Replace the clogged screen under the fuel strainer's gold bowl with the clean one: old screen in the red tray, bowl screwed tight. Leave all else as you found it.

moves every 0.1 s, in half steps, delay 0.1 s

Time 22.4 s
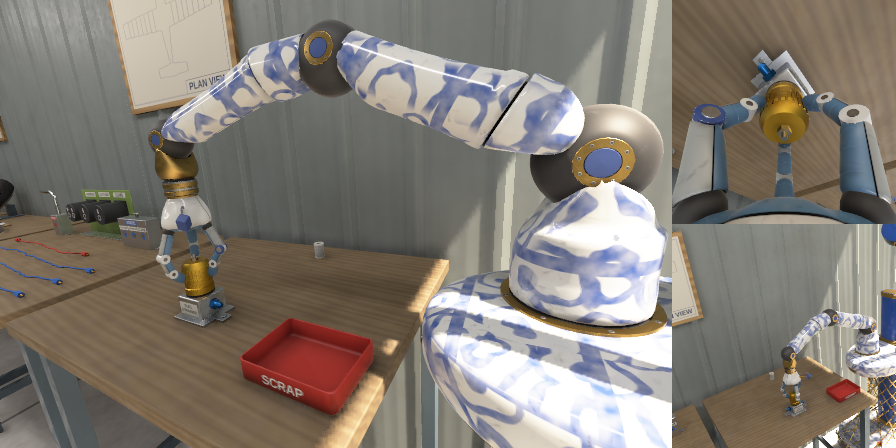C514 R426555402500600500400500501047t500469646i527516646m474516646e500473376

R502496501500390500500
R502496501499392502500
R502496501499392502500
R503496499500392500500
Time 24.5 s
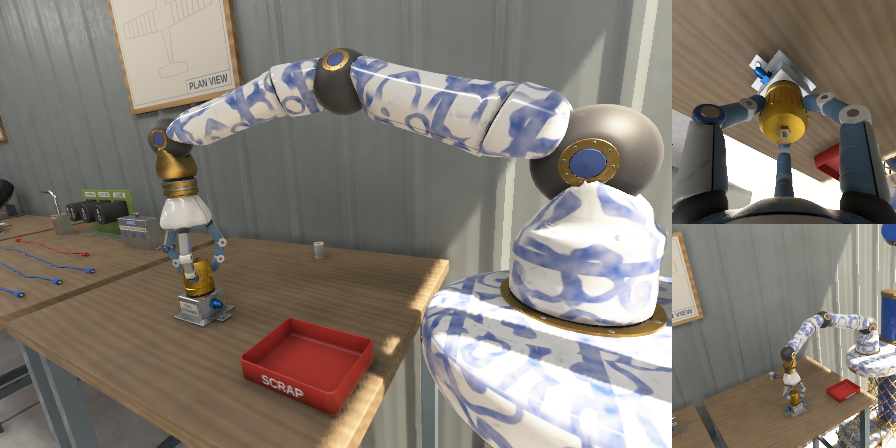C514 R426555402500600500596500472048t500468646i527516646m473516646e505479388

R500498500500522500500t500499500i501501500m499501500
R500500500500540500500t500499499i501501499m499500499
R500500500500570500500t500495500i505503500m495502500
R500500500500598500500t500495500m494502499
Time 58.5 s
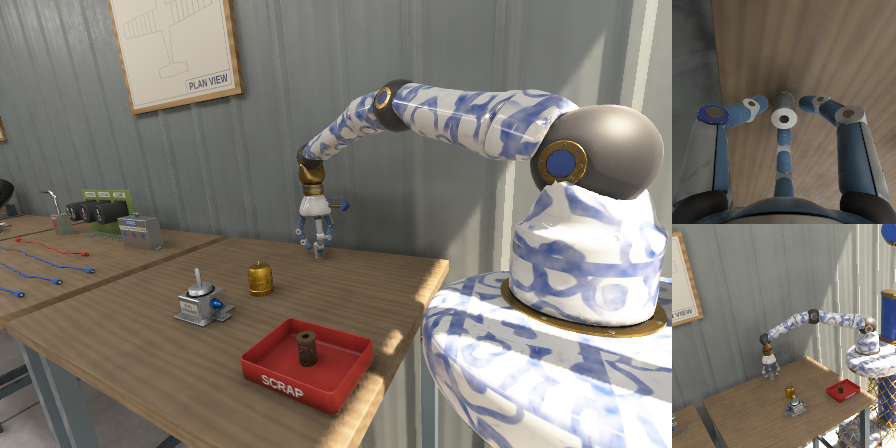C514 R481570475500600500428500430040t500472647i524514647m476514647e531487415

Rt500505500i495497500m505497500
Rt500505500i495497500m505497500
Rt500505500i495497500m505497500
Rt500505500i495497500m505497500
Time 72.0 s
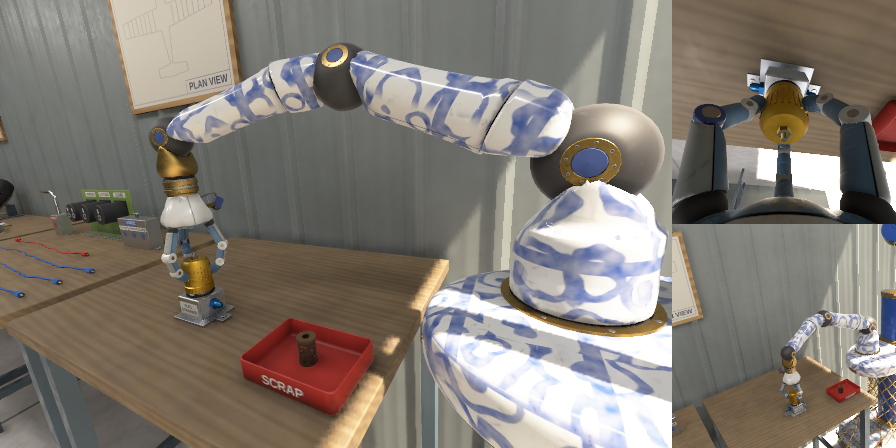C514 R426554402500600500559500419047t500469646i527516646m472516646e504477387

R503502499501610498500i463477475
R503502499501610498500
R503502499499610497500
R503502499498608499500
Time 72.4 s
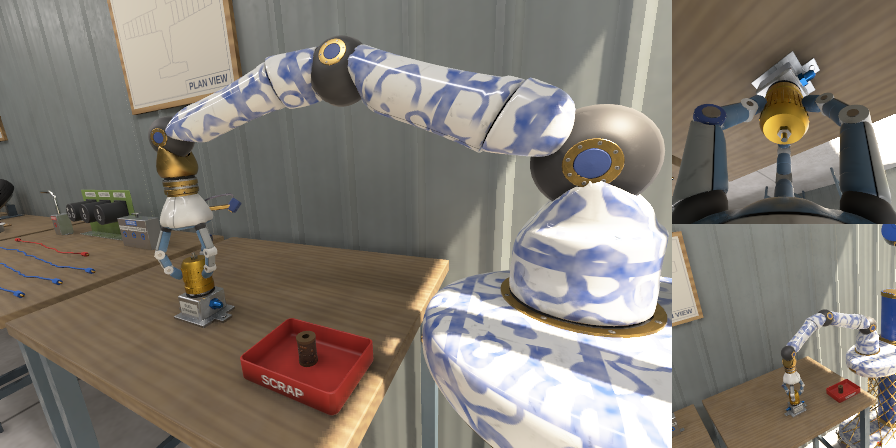C514 R426554402499600500484500401047t500469646i527516646m472516646e504476385

R503502499499608497500
R503502499499610497500
R503504499499610497500
R503502499501610498500
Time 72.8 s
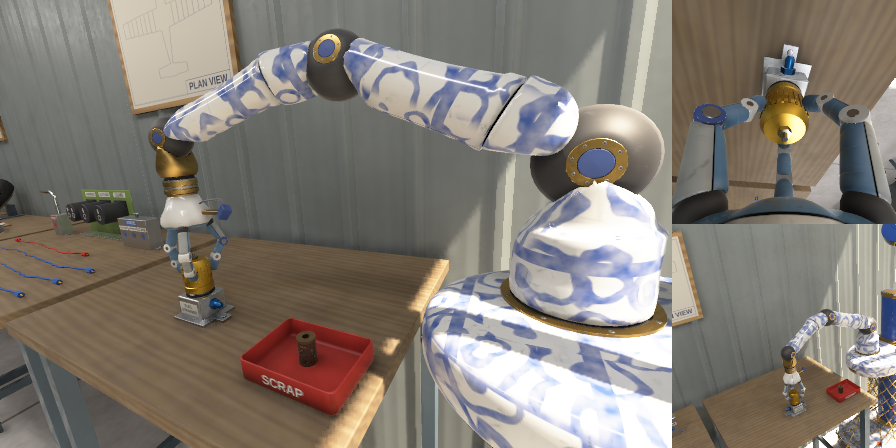C514 R426554402500600500419500441047t500470646i527516646m472516646e503474381

R501502498499610497500
R501504498498608499500
R503504499498610499500
R501502498498610499500
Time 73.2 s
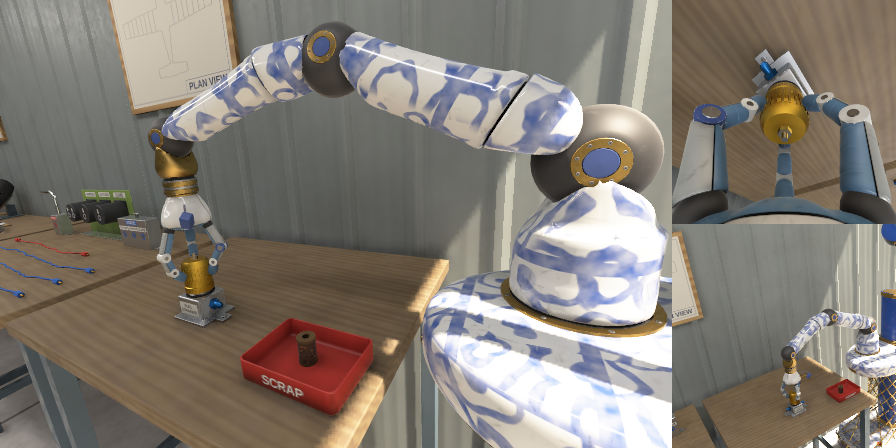C514 R426554402499600500401499515047t500470646i527516646m473517646e501473378

R501504498498610499500
R501504498500610500500
R501504498501610498500
R501504498499610497500
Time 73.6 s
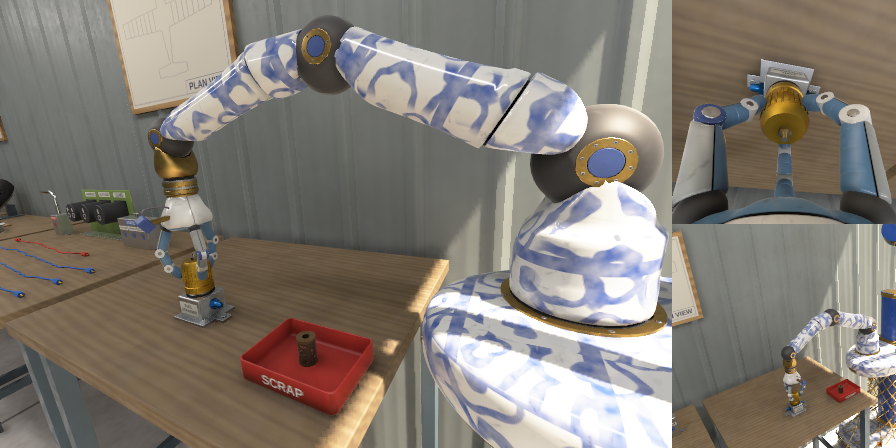C514 R426554402499600501441499581047t500469646i527515646m473517646e500473374

R501504498498610499500
R501504498500610500500
R501504498500608500500i461479474m538473473
R501504498500608500500
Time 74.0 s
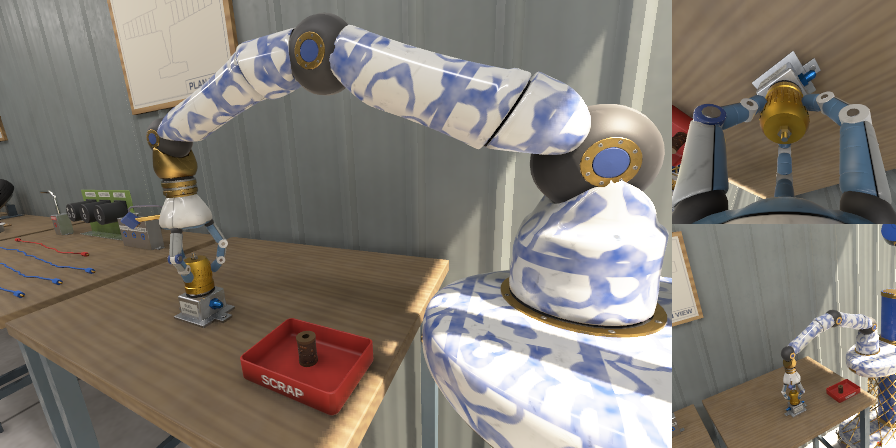C514 R426555401500600500515500599047t500469646i528515646m473517646e498473370

R500504500500610500500
R500504500500610500500
R501504498500608500500
R500504500501610498500
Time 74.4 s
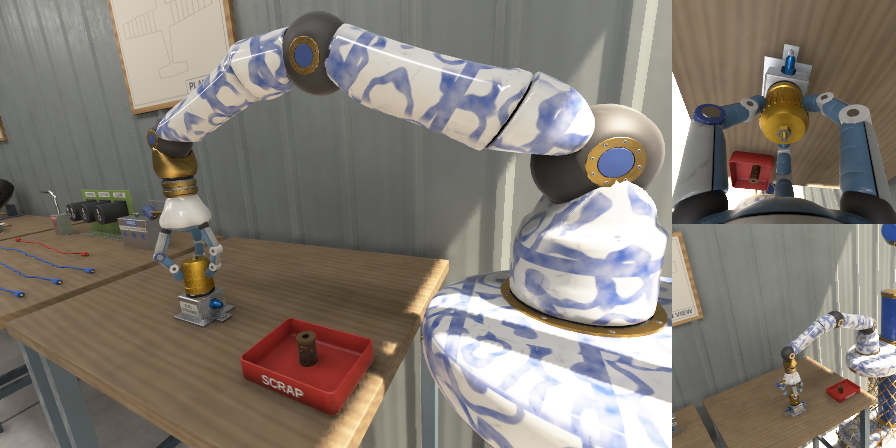C514 R426555402499600500581500559047t500469646i527516646m473516646e497474367

R500504500501610498500
R500504500500606500500
R502504501500592500500
R500504500500572500500
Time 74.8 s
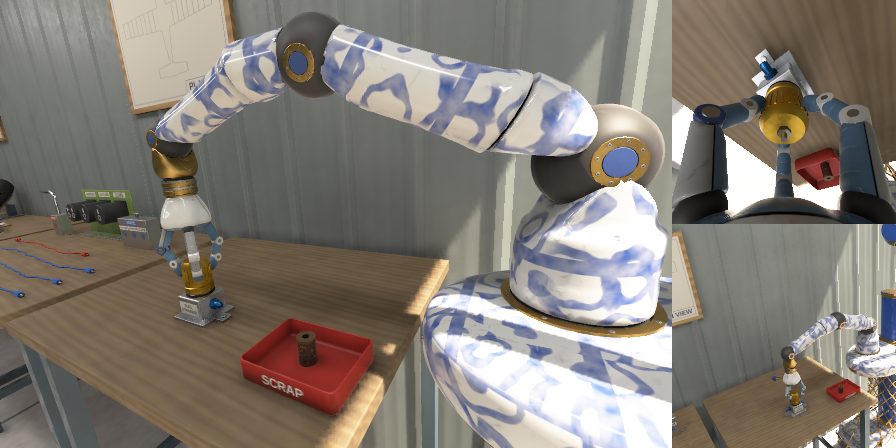C514 R426555402499600500599500487047t500469646i527516646m472516646e495475364

R500504500501540498500
hold
hold
hold
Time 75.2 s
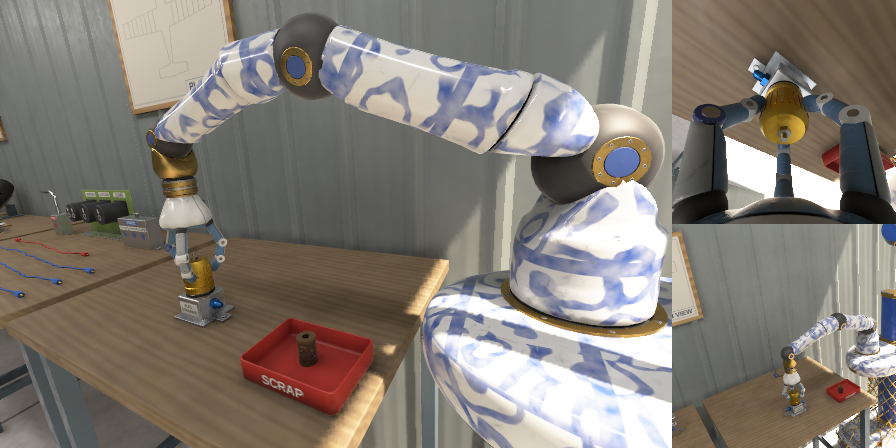C514 R426555402500600500593500463047t500469646i527516646m472516646e494476363

Rt500518494i479488491m522485490
R500504500500498500500t500501500i499500500m501500500
R500504500500496500500t500499500i501500500m499500500
R500504500500490500500t500499500i501501500m499500500
R500504500500478500500t500499500i501500500m499500500
R500500500500460500500t500498500i502501500m499501500
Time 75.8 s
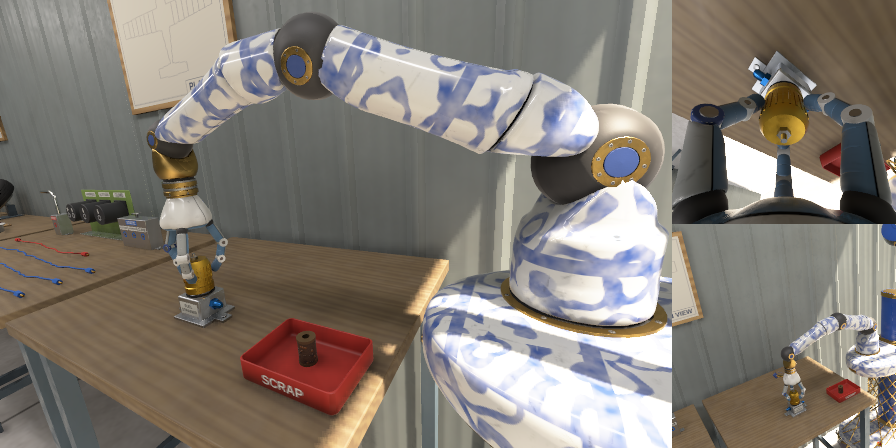C514 R426555402500600500594500467052t500466646i529517646m470517646e494475363

R500498500500428500500t500494500i505502500m496503500e506496516
R500498500500400500500t500494500i506503500
R500498500500388500500t500496500i504502500
R501500498500386500500t500499500m499501500
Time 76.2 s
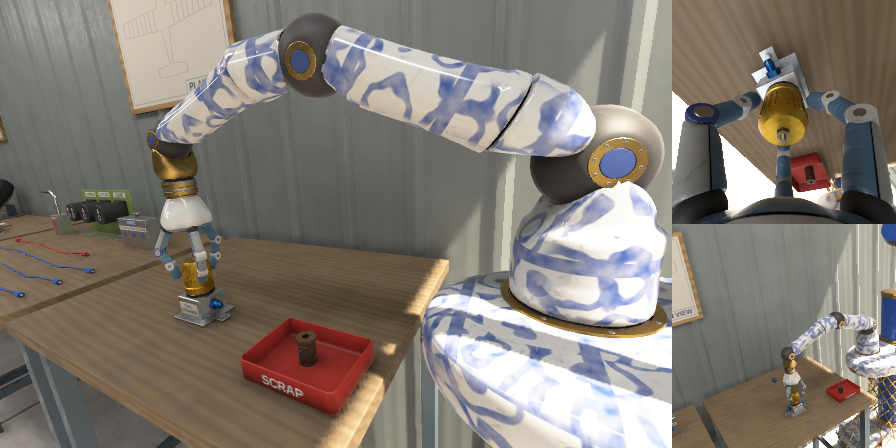C514 R426555402500600500597500523062t500461646i533519646m466519646e496475365

R500500500499386502500
R500500500497386501500
R500498500500386500500
R500500500500386500500
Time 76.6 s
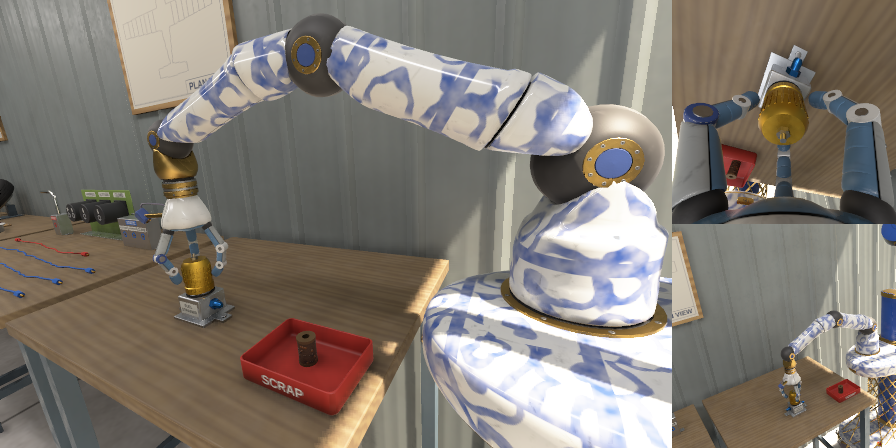C514 R426555402500600500550500587063t500460646i534520646m466520646e497474369

R500500500500384500500
R500500500499384502500
R500498500499386502500
R500498500500386500500
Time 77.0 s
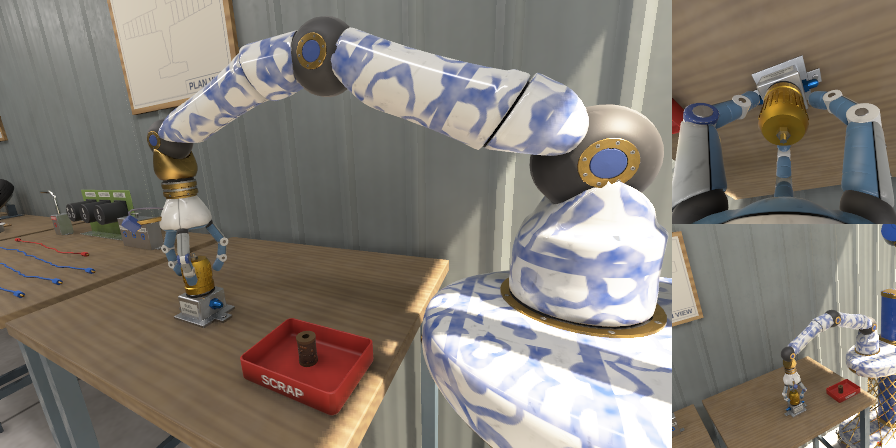C514 R426555402500600500469500595063t500460646i534520646m466520646e499473372

R500500500500386500500
R500500500498386499500
R502500501498384499500
R500500500499386502500
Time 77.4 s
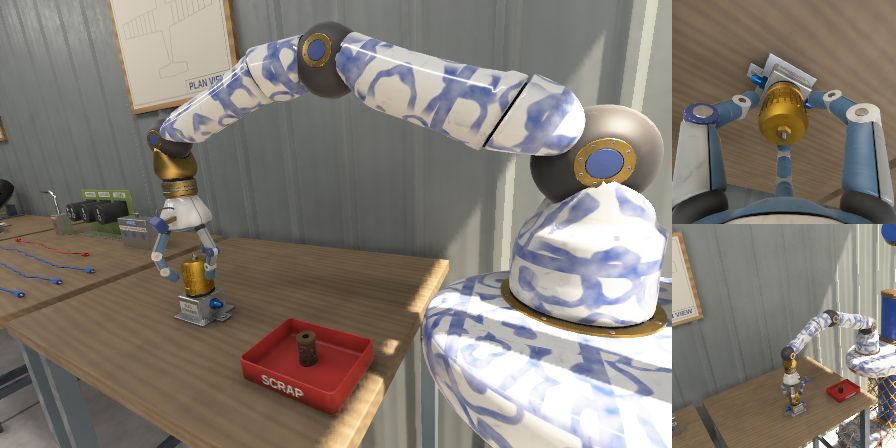C514 R426555402500600500409500541063t500460646i534520646m466520646e500474375

R500500500499386502500
R500498500499386502500
R500500500500384500500
R502500501500386500500
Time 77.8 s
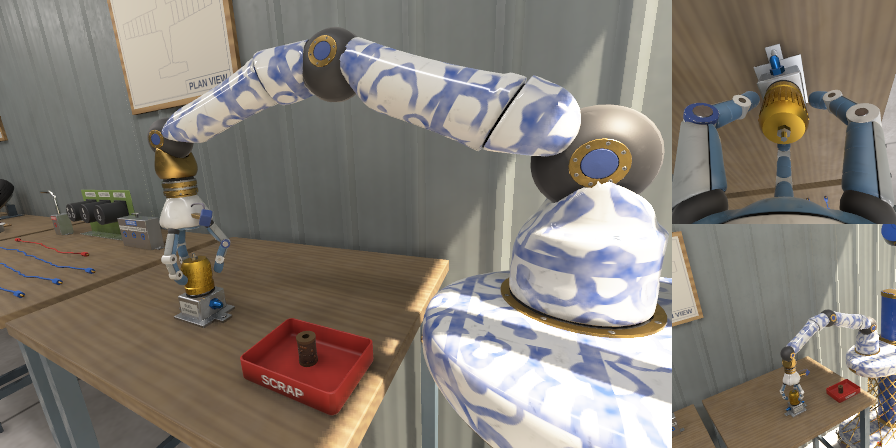C514 R426555402500600500408500461063t500460646i534520646m466520646e501475379

R501500498499384502500
R500498500499386502500
R500500500501384503500
R500500500502386501500e507508522
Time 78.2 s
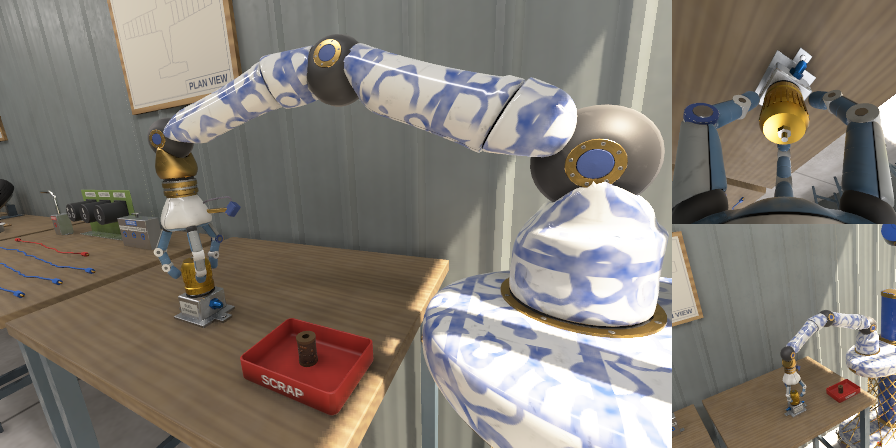C514 R426555402500600500467500406063t500460646i534520646m466520646e502476382

R501500498500386500500
R502500501500386500500
R500500500499386502500
R500500500499386502500
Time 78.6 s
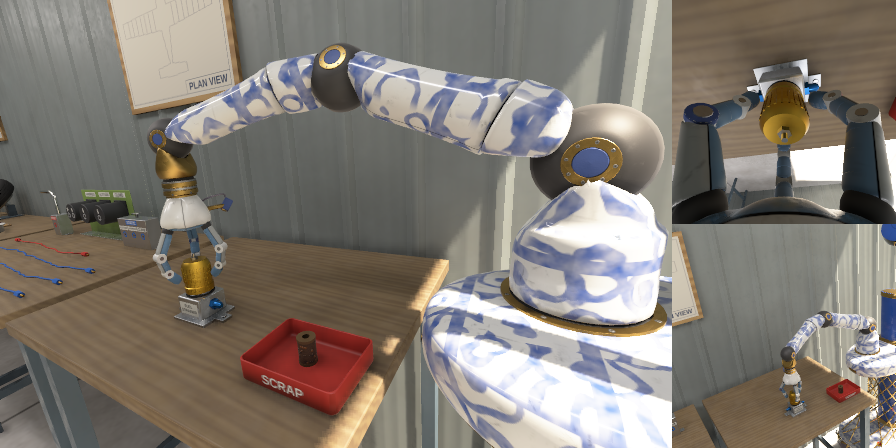C514 R426555402500600500547500412063t500460646i534520646m466520646e504478386

R500498500499394502500
R500498500501408503500
R502500501502444501500
hold
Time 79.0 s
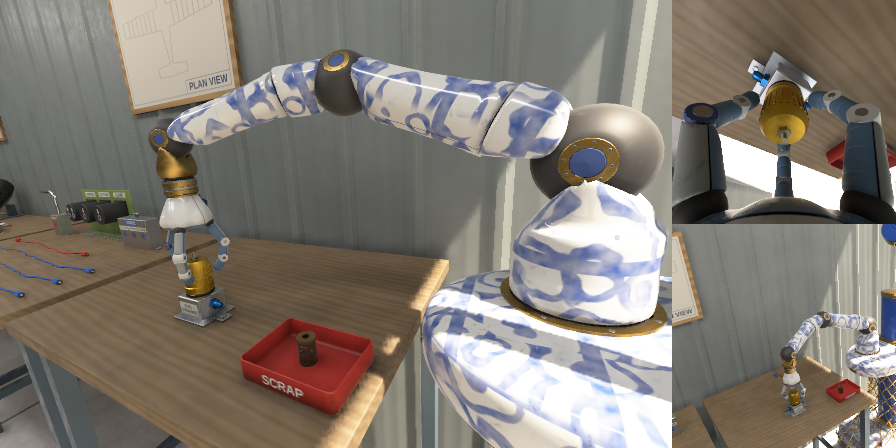C514 R426555402500600500593500464063t500460646i534520646m466520646e505479389

R500500500500498500500
hold
Rt500502500i498499500m502499500
Rt500505500i496498500m504498500
hold
Rt500505500i496498500m504498500
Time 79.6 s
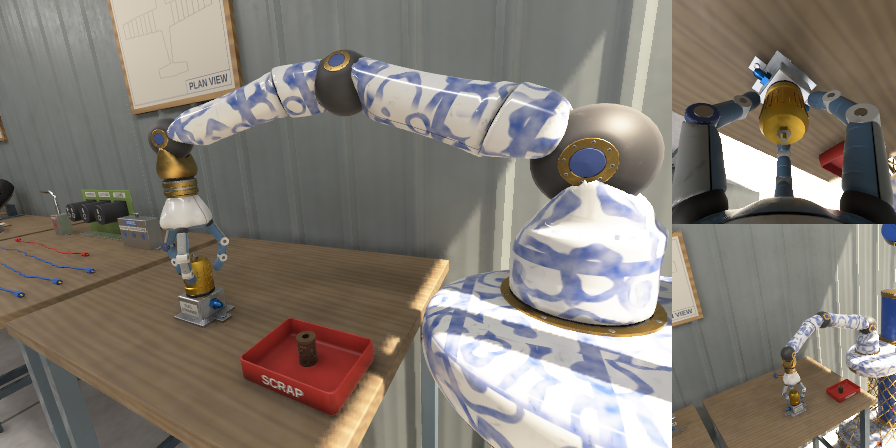C514 R426555402500600500594500467060t500462646i533519646m467519646e505479389

Rt500504500i497498500m504498500
Rt500504500i497498500m504498500
Rt500499500i497498500m499500500
Rt500506498i494496498m507496498
Rt500519493i478487490m523486490
Rt500531486i465480479m537479478
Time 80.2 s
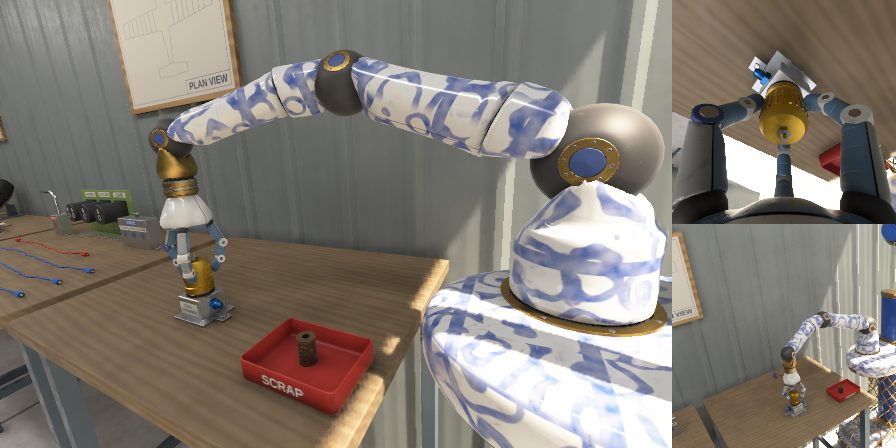C514 R426555402500600500594500467049t500468646i528516646m472516646e505479389

R500500500500504500500t500534483i462478474m540477473
R500498500500526500500i463478475
R500498500500554500500
R500498500500582500500t500532484m538476474
R500498500499598497500i462479475
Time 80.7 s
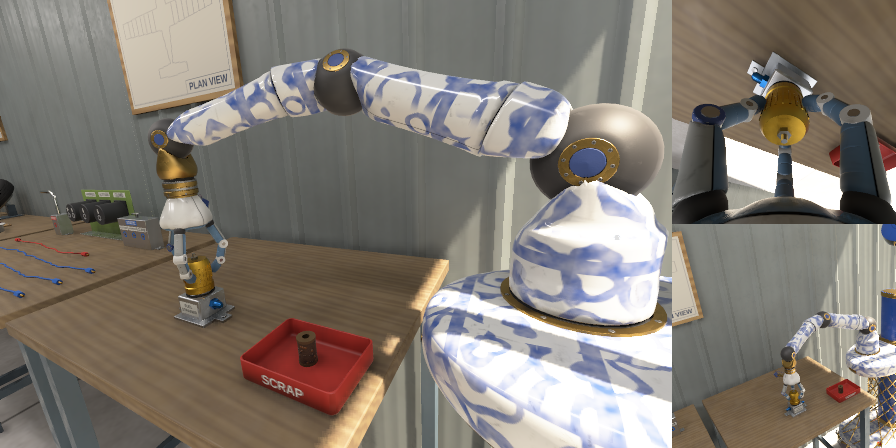C514 R426555402500600500586500450047t500469645i527515645m473517646e505479388

R500498500499608497500
R500498500501610498500
R500498500500608500500
R500498500500608500500
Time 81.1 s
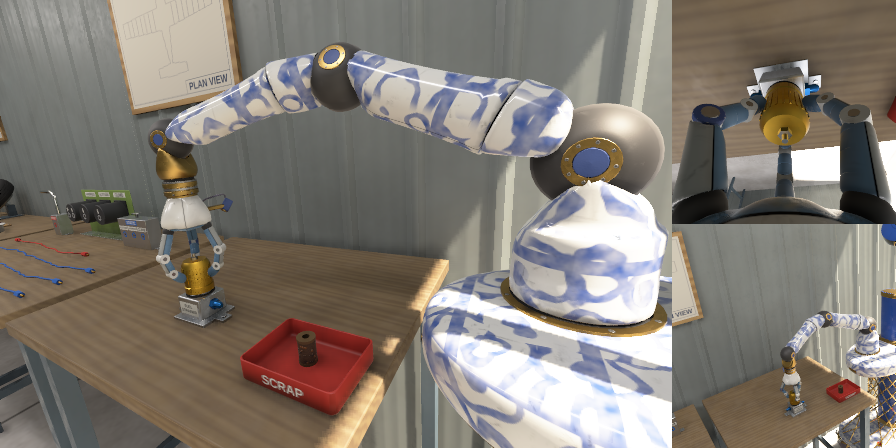C514 R426555402500600500530500405047t500469645i527516645m473517646e503477386

R500498500501608498500m537475474
R500498500499608497500
R498498499499608497500
R500498500501610498500
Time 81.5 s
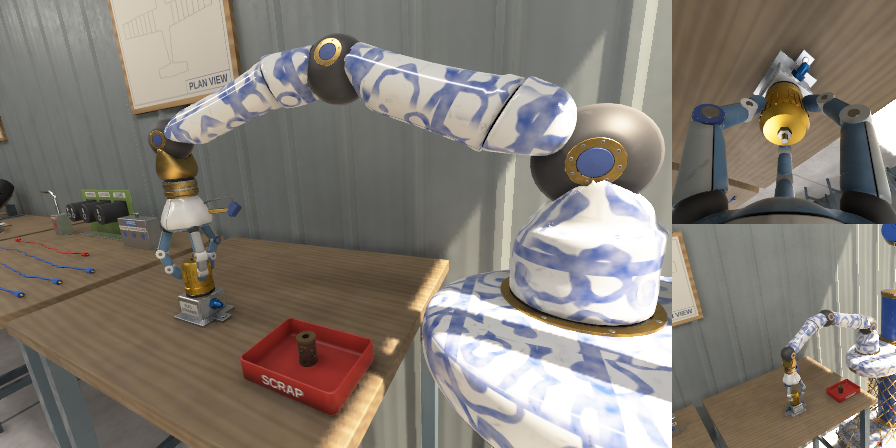C514 R426555402500600500455500411047t500469645i527516645m473517646e503475382

R500498500501608498500e497498491
R500498500500608500500
R500498500500608500500
R500498500500608500500
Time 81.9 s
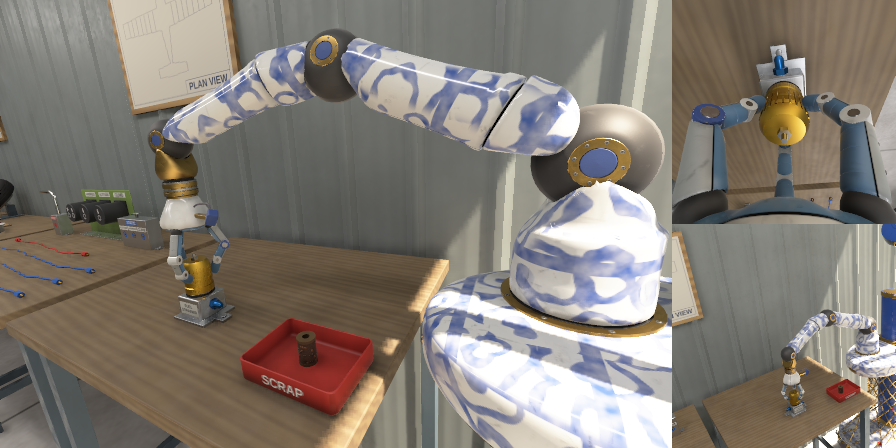C514 R426555402500600500405500469047t500469645i527515645m473517646e502475380

R499498502498608499500i461480475m537474474
R499498502498608499500
R499500502501608498500
R500500500501610498500
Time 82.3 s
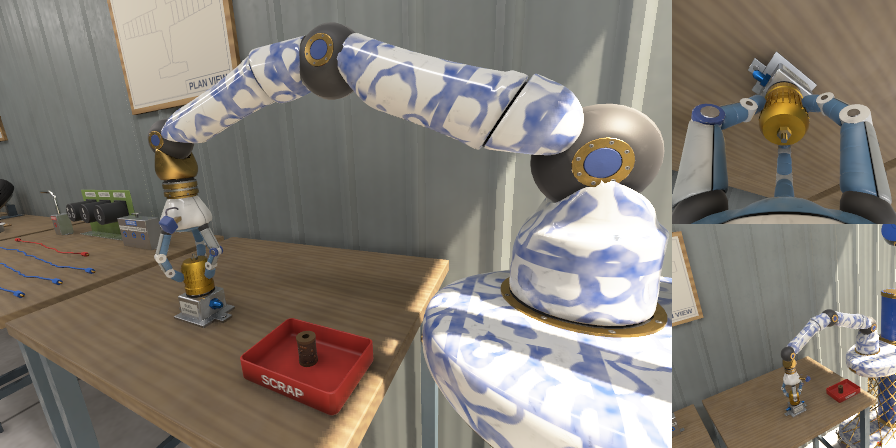C514 R426555402500600500411500545047t500469645i527516645m473516646e500474376

R499498502500608500500
R499500502500608500500
R502500501500608500500
R502500501500610500500
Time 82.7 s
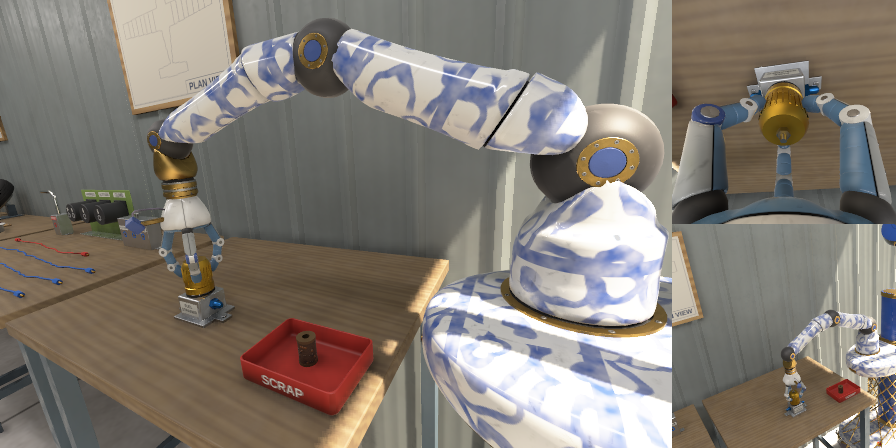C514 R426555402500600500468500595047t500469645i526516645m472516646e499474373

R502500501500610500500
R502500501501608498500
R500500500501608498500
R502500501500608500500
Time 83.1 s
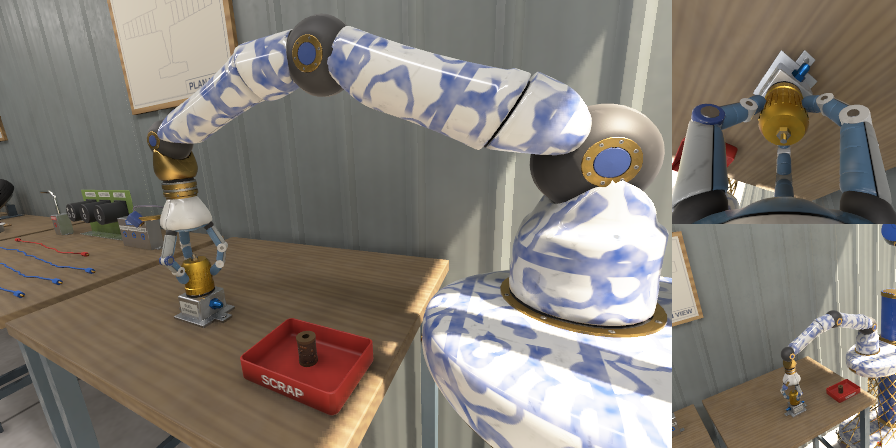C514 R426555402500600500544500590047t500469645i526516645m473516646e497474369

R502500501500608500500
R502500501500608500500
R500500500501608498500
R500500500501606498500
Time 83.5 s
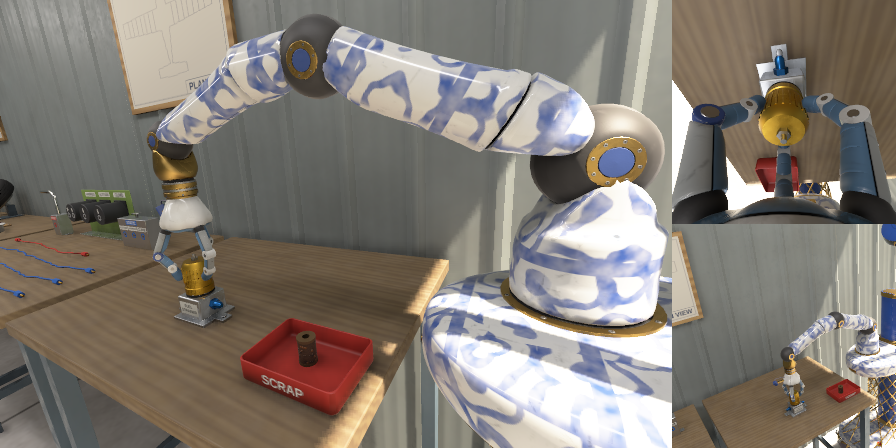C514 R426555402500600500595500532047t500469645i526516645m472516646e496475366

R500500500500590500500
R500500500502570501500
R500500500503540499500i463478476
hold
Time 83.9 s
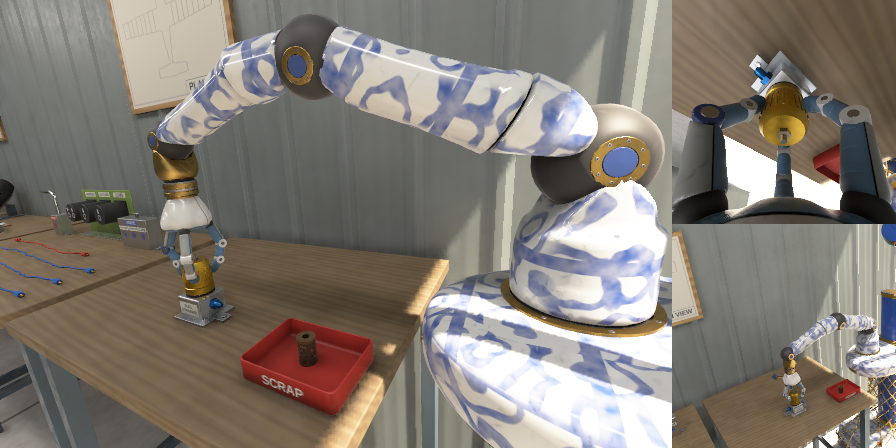C514 R426555402500600500595500468047t500469645i526516645m472516646e495475363

hold
hold
R500500500500498500500t500517494i479488491m521486490
Rt500501500i499500500m501500500
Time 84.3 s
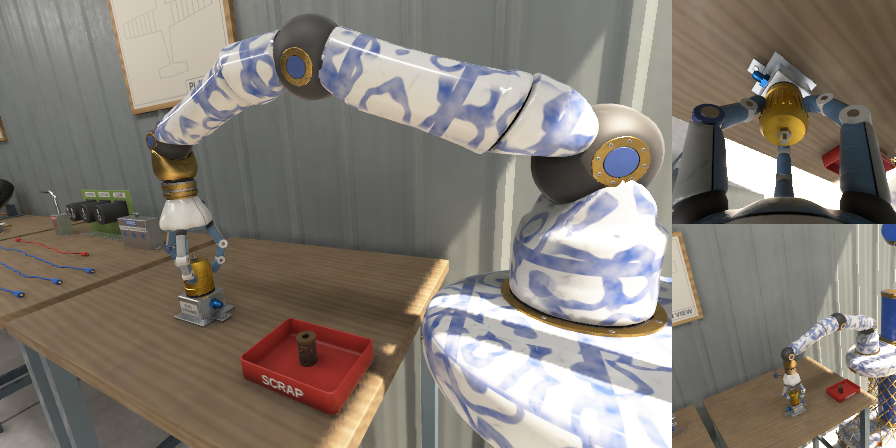C514 R426555402500600500593500463047t500469645i526516645m472516646e494476363

R500500500500496500500t500499500i501500500m499500500
R500500500500492500500t500499500i501500500m499500500
R500500500500478500500t500499500i501500500m499500500
R500500500500460500500t500498500i502501500m499501500
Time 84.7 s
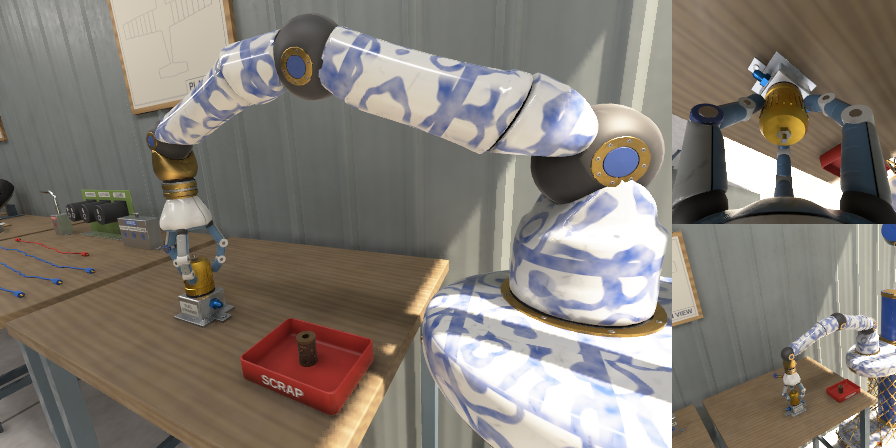C514 R426555402500600500594500467052t500466646i528517646m470517646e494476363

R500500500500430500500t500495500i505502500m496503500
R500498500500402500500t500494500i506502500
R500498500499388502500t500496500i504501500
R500500500497384501500
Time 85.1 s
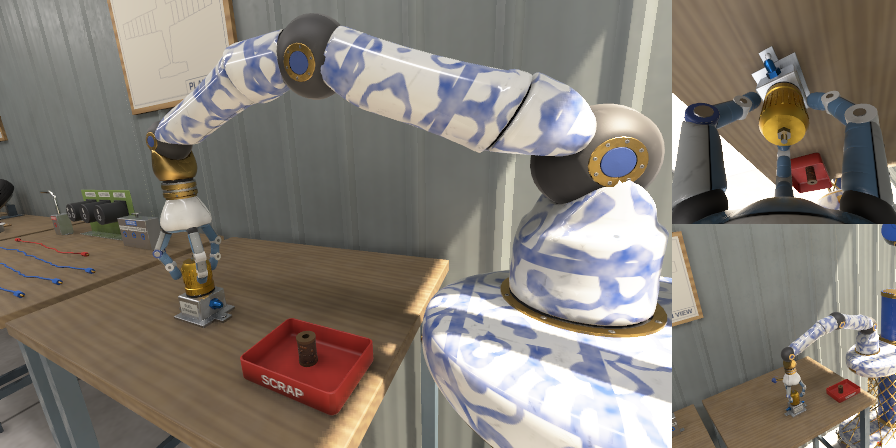C514 R426555402500600500597500522061t500461646i533519646m466519646e495475365

R500500500500384500500
R500500500500386500500t500500501i500500501
R501498498500386500500
R502500501499386502500
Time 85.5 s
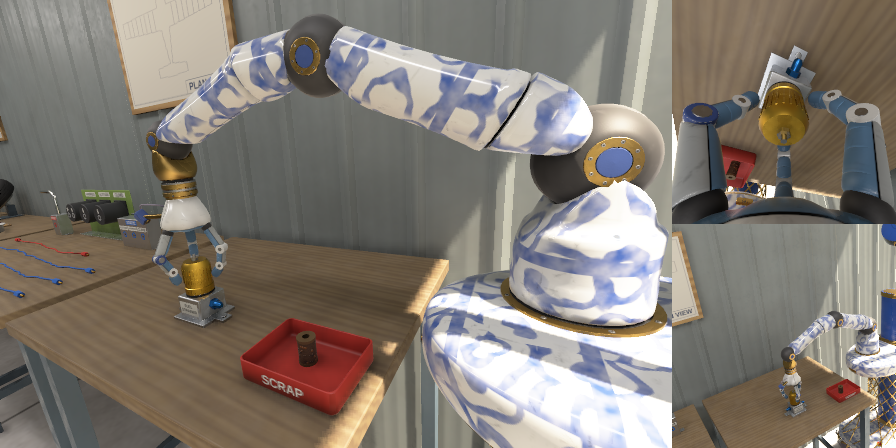C514 R426555402500600500549500587063t500460646i534519646m466520646e497474368

R500500500499384502500
R500498500500386500500
R500498500500386500500
R500500500498386499500
